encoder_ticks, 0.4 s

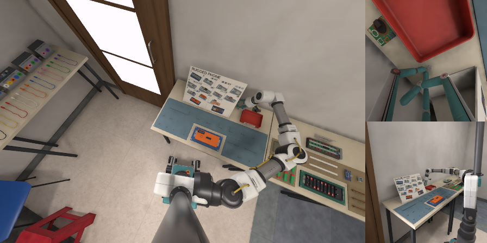R joints 89 60 -86 70 -88 73 83, 682 -399 13, 23 12 -97, -28 96 6, 28, tips 0 -9 200, -38 -22 122, -7 4 200. Torso joints 272. Base. Camera 124 -2 948, 35 6 -93, 15 -99 -1
3062,2736,1069,2843,1049,2874,2991,28,0,-9,200,-38,-22,122,-7,4,200,272,0,0,2048

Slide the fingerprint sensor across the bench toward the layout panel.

3057,2750,1068,2870,1045,2868,3005,28,0,-9,200,-38,-22,123,-7,4,199,272,0,0,2048
